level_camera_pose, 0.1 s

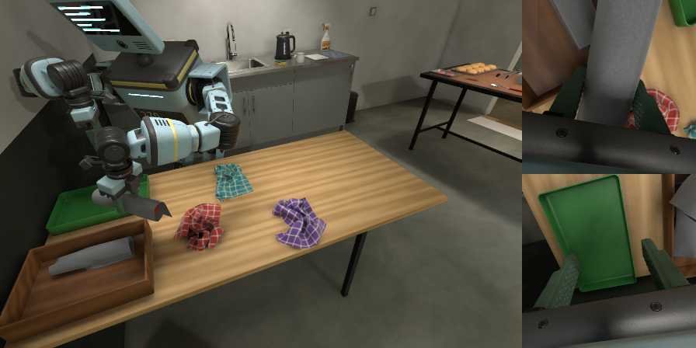R -542 374 723, 1 100 -1, 36 -1 -93, 70. L -412 489 546, -20 98 8, 31 -1 95, 49. Base. Camera 681, -2 59 81, 100 4 0
R365593431501600499536499407070 L397622386480598508531499595049 B500500500

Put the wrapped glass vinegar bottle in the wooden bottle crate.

L397622387480598508531499595039 B500504486
